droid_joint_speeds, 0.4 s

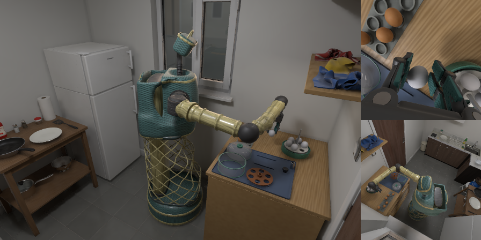R joints 86 33 96 96 92 97 -28, 761 -73 134, -9 -1 -100, 100 1 -9, 44. Torso joints 664. Base. Camera 320 -1563 956, -15 87 -47, 99 17 0

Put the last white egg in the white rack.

[-0.02, 0.23, 0.06, -0.16, 0.07, -0.11, 1.53, 0.64, 0.008, 0.000, 0.000, 0.000]
